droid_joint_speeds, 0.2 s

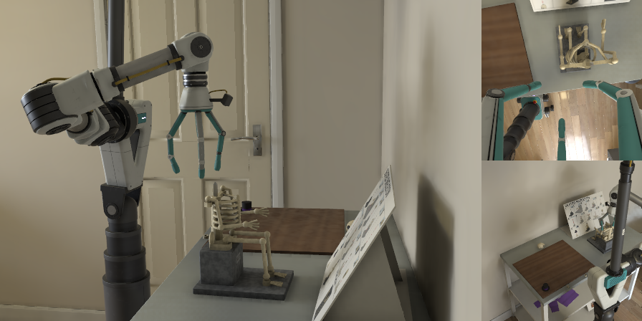R joints 129 75 -101 103 -76 109 -27, 430 -375 261, 0 0 -100, -55 -84 0, 101, tips 0 -55 200, 50 28 200, -51 29 200. Torso joints 293. Camera 897 -1583 485, -28 95 -16, 96 28 -3

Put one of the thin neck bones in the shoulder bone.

[-0.10, -0.18, -0.05, 0.52, 0.15, -0.32, 0.56, 0.54, 0.000, 0.040, 0.000, -0.032, -0.019, 0.000, 0.032, -0.021, 0.000, 0.005]
